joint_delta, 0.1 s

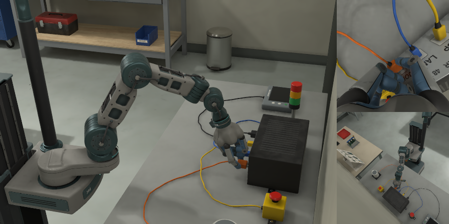R joints -20 -5 24 101 11 35 20, 678 204 908, 37 -1 -93, 93 -6 37, 0, tips 0 22 128, 22 0 159, 0 -18 95, -22 0 159. Torso joints 546. Base. Camera 823 -1148 1902, -25 83 -50, 96 26 -4

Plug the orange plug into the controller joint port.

R502502510485499503497500t500506493i485500493m500495499r515500493 B500500500
